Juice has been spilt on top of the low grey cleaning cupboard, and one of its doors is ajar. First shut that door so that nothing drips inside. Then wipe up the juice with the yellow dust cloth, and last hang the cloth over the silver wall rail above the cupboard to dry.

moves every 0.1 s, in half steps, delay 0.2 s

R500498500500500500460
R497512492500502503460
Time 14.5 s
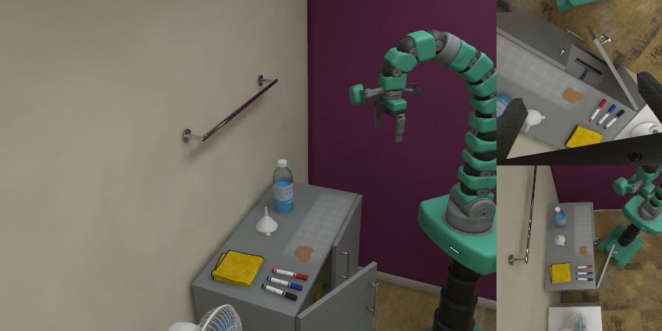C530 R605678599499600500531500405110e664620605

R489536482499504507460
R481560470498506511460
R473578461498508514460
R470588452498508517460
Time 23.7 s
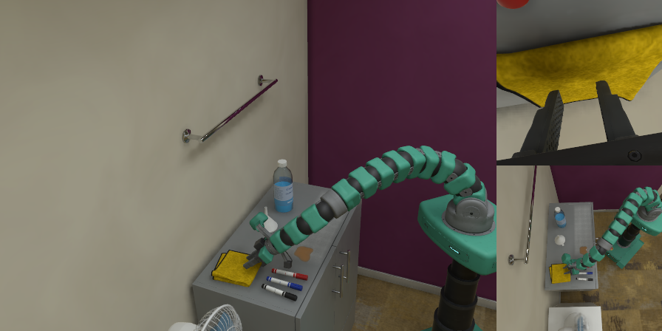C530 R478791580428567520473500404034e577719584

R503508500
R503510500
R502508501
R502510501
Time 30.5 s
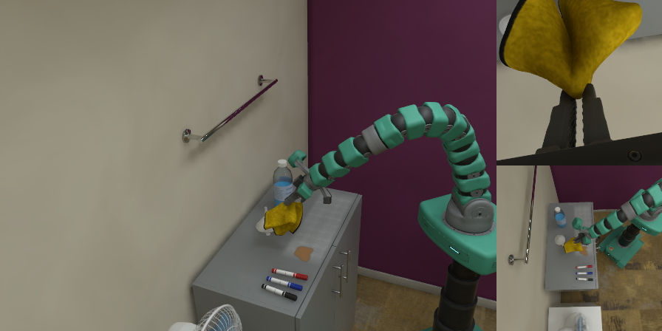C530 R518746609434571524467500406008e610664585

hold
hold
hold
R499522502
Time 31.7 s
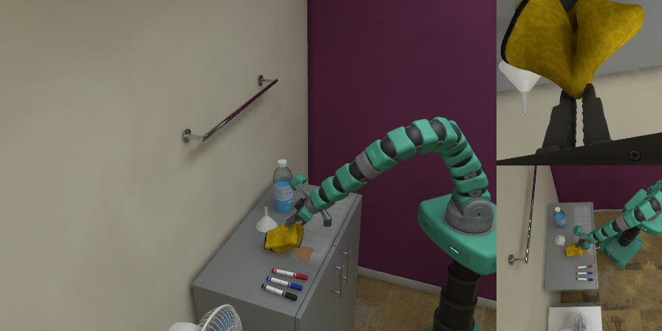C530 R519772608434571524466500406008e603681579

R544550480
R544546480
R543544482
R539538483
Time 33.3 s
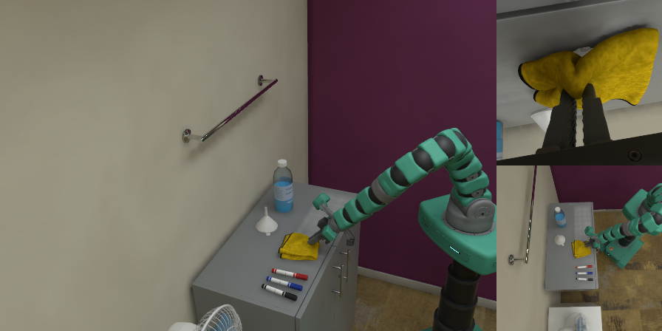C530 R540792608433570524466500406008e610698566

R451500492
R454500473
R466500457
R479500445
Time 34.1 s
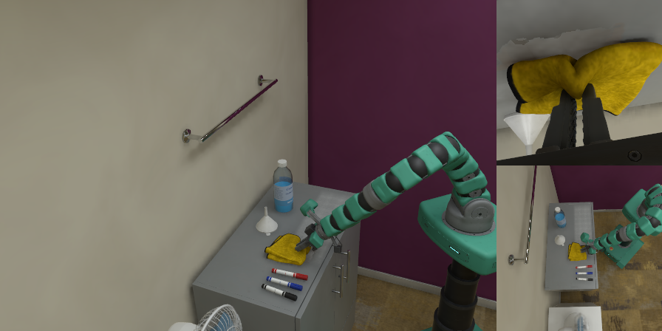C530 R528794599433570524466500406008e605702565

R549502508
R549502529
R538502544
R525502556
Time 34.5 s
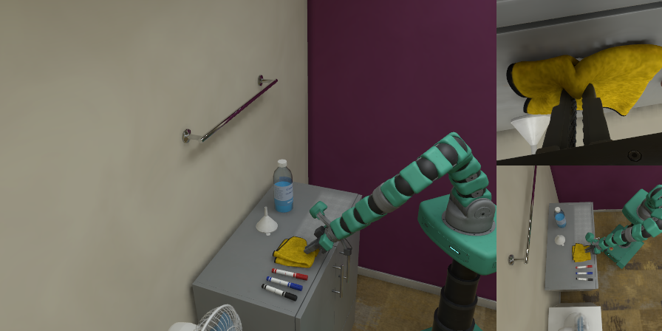C530 R536794597433570524467500406008e611702559

R504502556
R485502553
R470502540
R457500521
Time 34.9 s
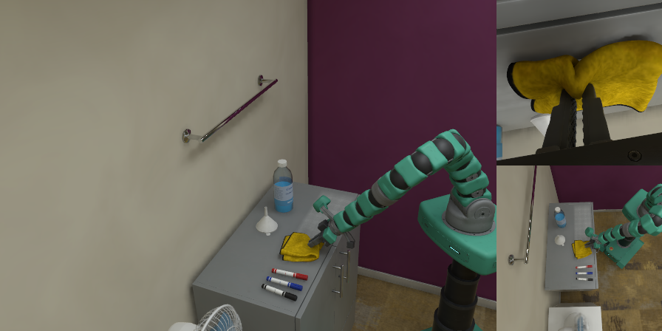C530 R540795608433570524467500406008e609700565

R453500496
R453502475
R463502460
R477502448
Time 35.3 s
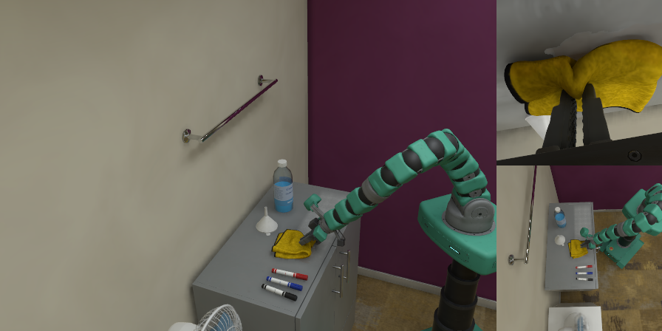C530 R531795610434571524466501406008e604700571

R498502445
R517502451
R532502464
R544504483
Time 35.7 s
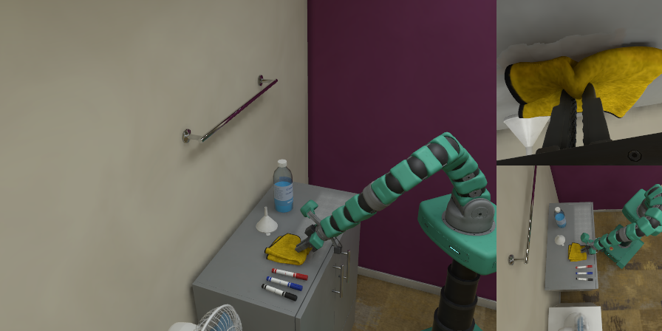C530 R528795599433570524466500406008e605703564

R549504508
R549504529
R538504547
R525504559
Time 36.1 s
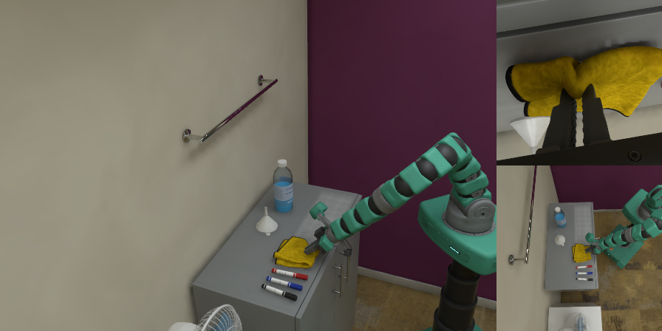C530 R536795597432570523467499406008e611703559

R505502558
R488502553
R471504542
R456504523
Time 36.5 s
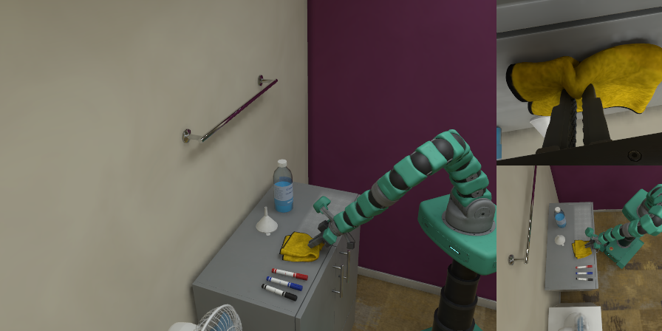C530 R540795607433570523467500406008e609700565

R450502499
R452502476
R463502460
R477502448
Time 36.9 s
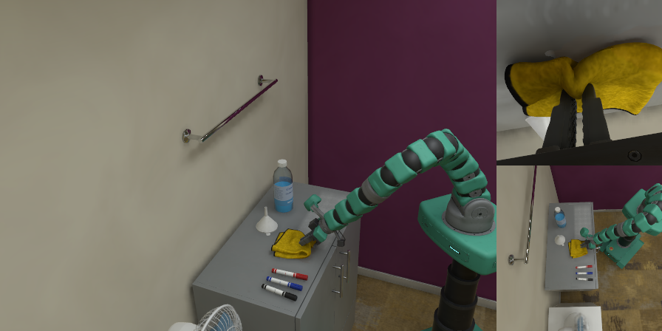C530 R531795610434571524466501406008e603701571

R497504446
R517504451
R532504464
R544504483
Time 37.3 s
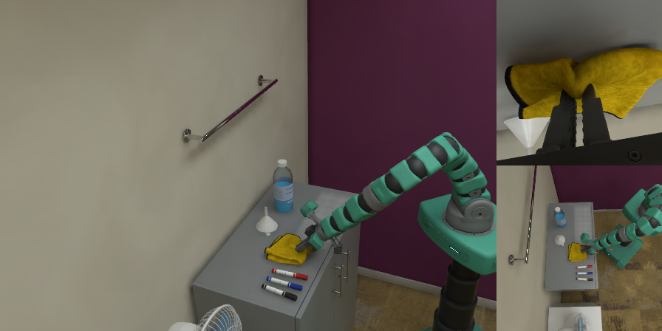C530 R528795600433570524466500406008e605703565

R552504508
R550504528
R536504532
R520504520
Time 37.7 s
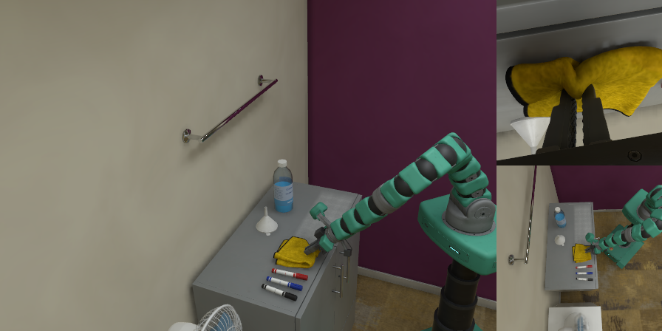C530 R536795597432570523467499406008e610703559

R506504508
hold
hold
R508504515
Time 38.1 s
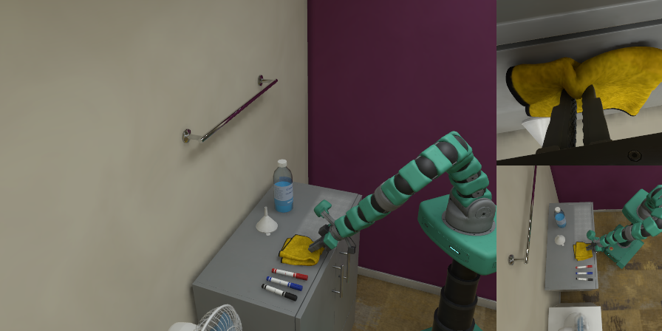C530 R540796600433570524467500406008e611702560

R519502536501502496500
R525502551
R518504556
R506504553500500497500
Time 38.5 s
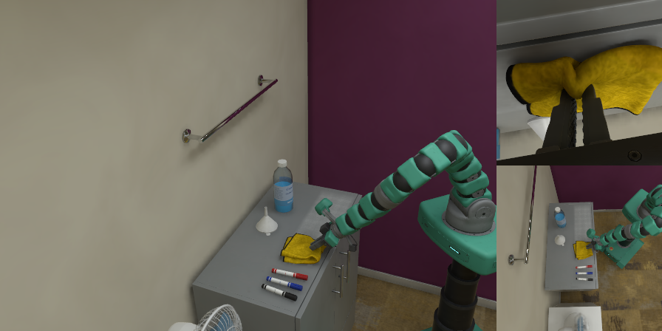C530 R542795604433571524466500406008e611701562

R493504550
R478504540
R465502525
R458502506
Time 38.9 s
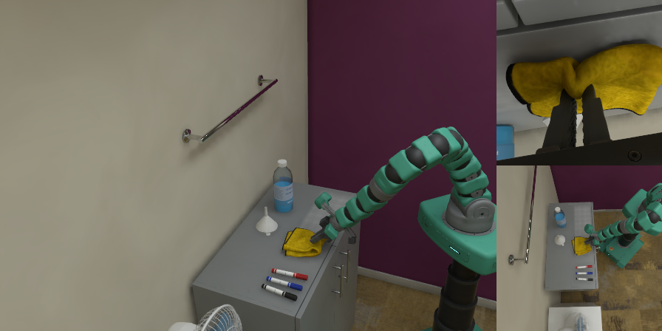C530 R542796614434571523467500406008e607699572

R461504487
R467502468
R475502456
R490504451
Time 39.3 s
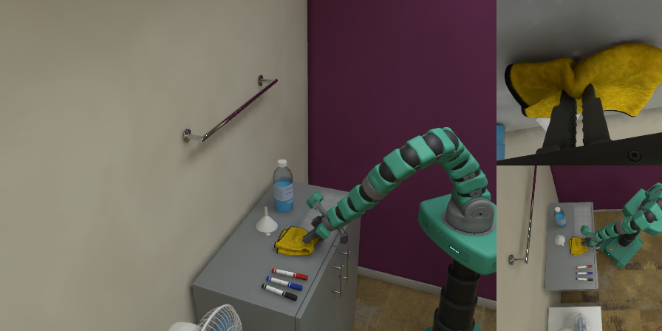C530 R535796614434571524466501406008e603699575

R504504453
R509502463
hold
hold
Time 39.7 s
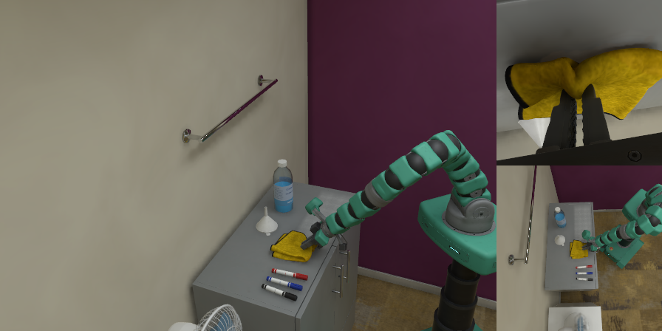C530 R533795604434571524466501406008e605701567

hold
R501500498
R500490500e498490499
R500472500e499472502
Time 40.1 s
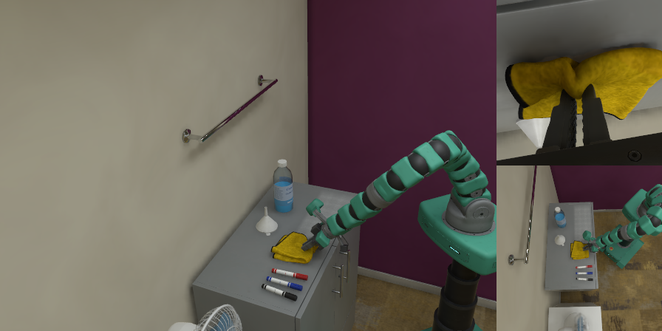C530 R533795603434571524466501406008e606701565

R502456501e497458503
R502446501e500448503
R500442500e500446503
R500446500e500450500
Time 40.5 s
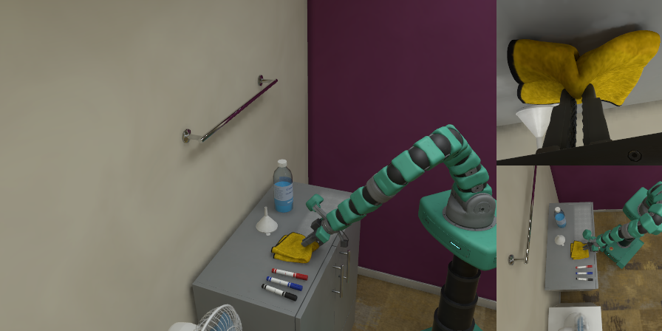C530 R534789602434571524467500406008e606695565

R502452501e500456500
R502456501e500460500
R500454500e500458500
R500454500e500458500
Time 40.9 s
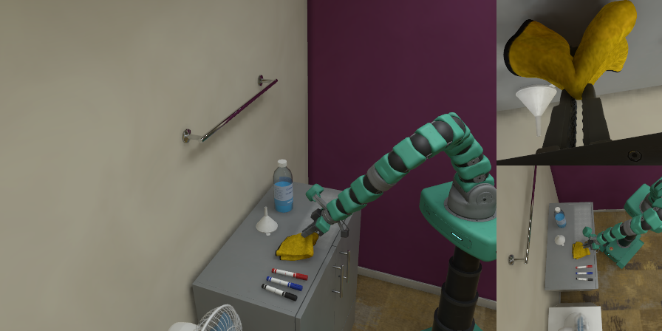C530 R533778603434572524467501406008e606684565

R502460501e500462500
R502472501e497474495
R500486500e497490497
Re498498499
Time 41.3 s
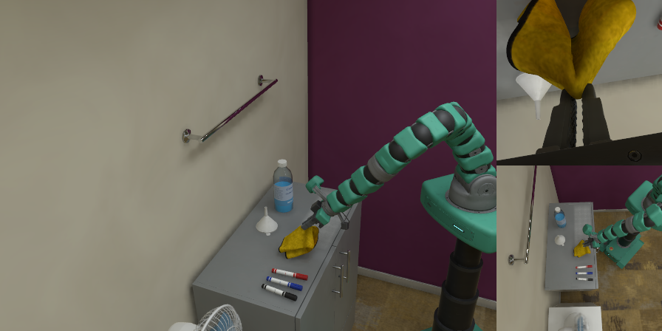C530 R533770603434571524466500406008e606676565

hold
hold
hold
hold
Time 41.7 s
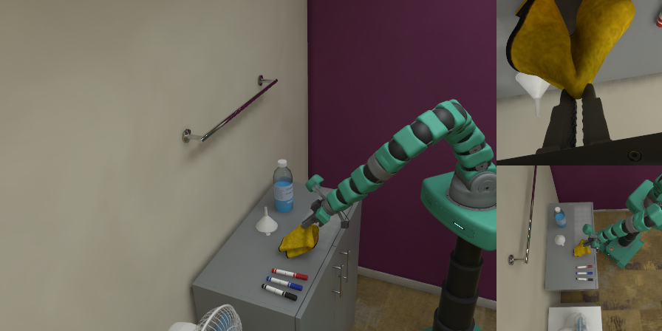C530 R533769603434571524467501406008e606674565

hold
hold
hold
hold
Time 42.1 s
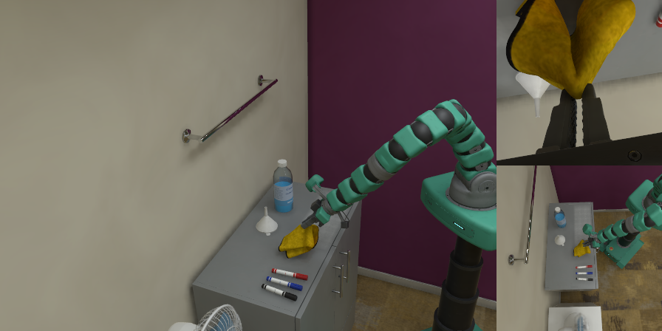C530 R533769603434571524467501406008e606674565

hold
hold
R497468503
R493438505
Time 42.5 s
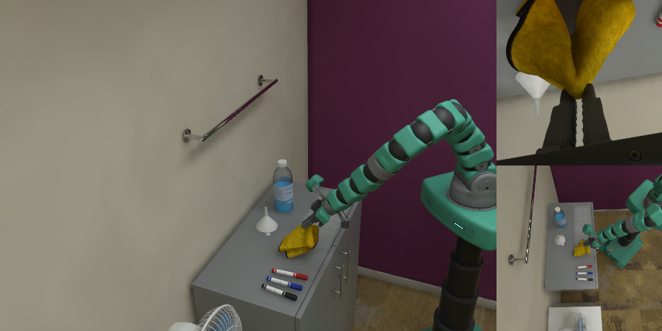C530 R533769603434571524467501406008e606674565

R489412506
R485398508
R484392510502502501500
R481388510502500504500
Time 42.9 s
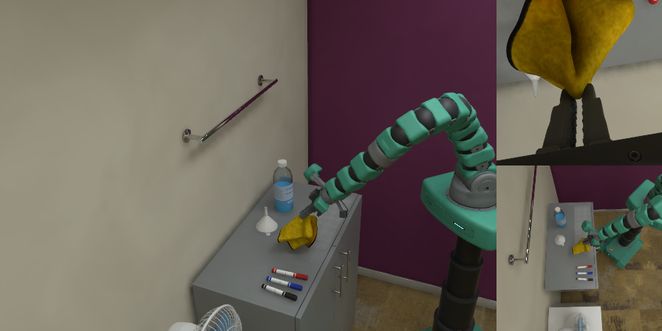C530 R531755604434572524467500406008e608664569

R481390510502500504500
R479390511502500504500
R478388510502500507500
R479388511503500508500
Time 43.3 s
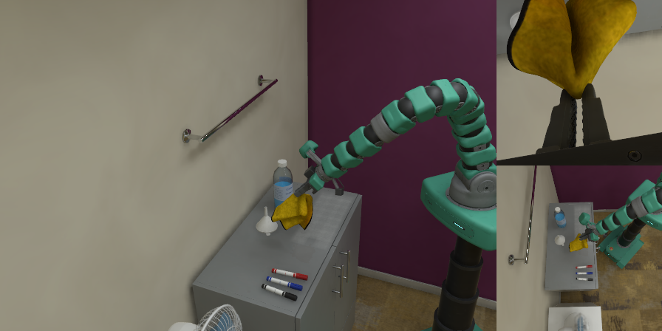C530 R527732606433570524467500406008e613647575

R479390511502500510500
R477386511502500510500
R475388513503500508500
R477390511503500508500
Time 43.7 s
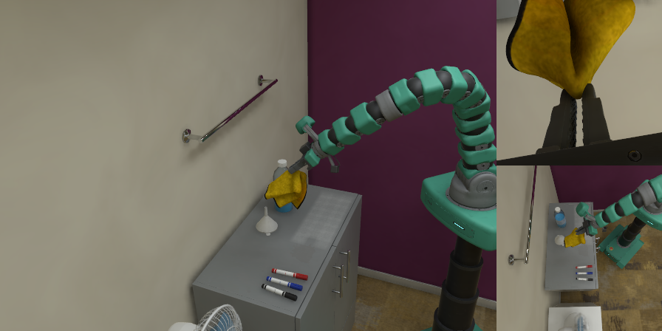C530 R523708608429566525467500406008e618634581

R478390510504500511500
R477386511504500511500
R477392511503498508500
R477386511502498510500
